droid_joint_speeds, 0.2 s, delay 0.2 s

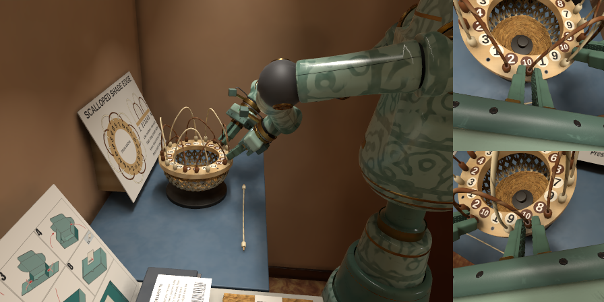R joints 37 25 -45 84 67 -58 1, 559 -86 155, 47 54 -70, 74 -67 -1, 12. L joints 82 7 -122 93 47 -79 136, 505 2 154, 71 -7 -70, -8 -100 1, 11. Torso joints 449. Base. Camera 250 920 651, 25 -85 -46, -95 -30 3

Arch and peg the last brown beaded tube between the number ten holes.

[0.00, 0.00, 0.00, 0.00, 0.00, -0.01, 0.00, 1.00, 0.01, 0.00, 0.00, 0.00, 0.01, 0.00, -0.01, 1.00, 0.000, 0.000, 0.000, 0.00]
